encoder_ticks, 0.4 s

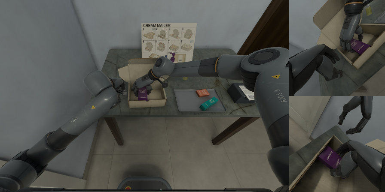R joints 88 40 -112 71 -25 37 92, 592 11 806, 11 0 -99, -8 100 -1, 50, tips 16 13 123, 27 81 124, 6 80 125, -15 79 121. L joints 18 37 -33 128 16 -86 43, 529 129 868, 6 1 -100, -99 15 -6, 35, tips 17 -21 123, 26 -72 124, 6 -73 125, -15 -73 121. Torso joints 582. Base. Head 0 50. Camera 128 0 1333, 64 0 -77, 0 -100 0
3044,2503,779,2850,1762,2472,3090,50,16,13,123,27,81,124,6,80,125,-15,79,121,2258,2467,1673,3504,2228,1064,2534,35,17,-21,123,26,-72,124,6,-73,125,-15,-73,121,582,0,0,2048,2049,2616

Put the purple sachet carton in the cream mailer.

2999,2464,784,2793,1770,2469,3055,35,16,28,121,27,75,125,6,73,124,-15,76,120,2258,2467,1673,3505,2228,1064,2534,35,17,-21,123,26,-72,125,6,-72,124,-15,-73,121,582,0,0,2048,2049,2614
